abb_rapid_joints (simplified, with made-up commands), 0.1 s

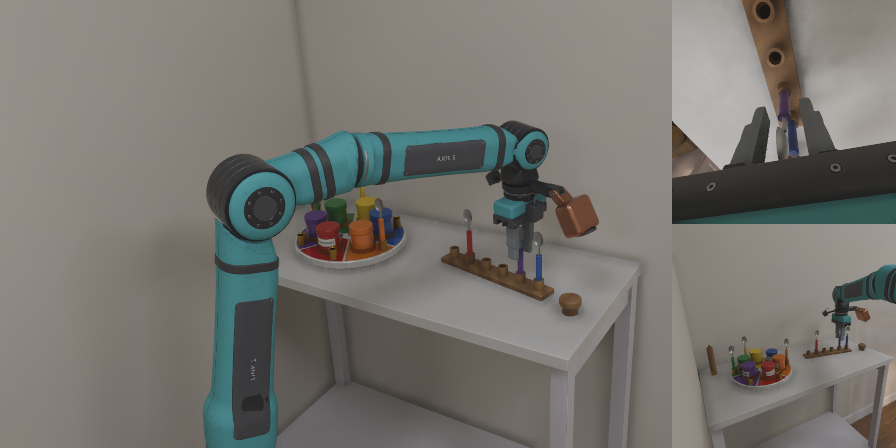R joints 66 6 95 0 80 77, 324 -597 947, 0 0 -100, 59 -81 0, 32. Base. Camera -1040 -204 1690, 91 -2 -42, -7 -99 -11
MoveAbsJ [66.3,5.5,94.8,0.3,79.6,77.3], v10, fine, tool0;
g_MoveTo 32.4;
Set_base [0.0,0.0,0.0];

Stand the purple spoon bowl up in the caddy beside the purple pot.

MoveAbsJ [66.3,5.6,95.6,0.2,78.6,77.3], v80, fine, tool0;
